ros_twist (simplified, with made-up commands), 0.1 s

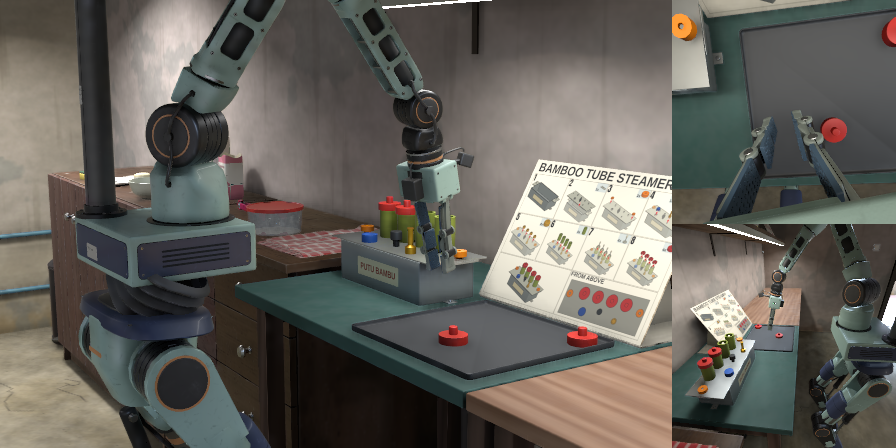R 440 -162 910, 21 4 -98, 15 -99 -1, 25. Base. Camera -650 -1540 1283, 53 83 -17, 84 -54 -1

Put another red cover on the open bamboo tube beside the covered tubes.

twist: {linear: {x: -0.099, y: -0.198, z: -0.081}, angular: {x: 0.00, y: 0.00, z: 0.00}}
gripper: {position: 0.025}
cmd_vel: {linear: {x: 0.000, y: 0.000}, angular: {z: 0.00}}
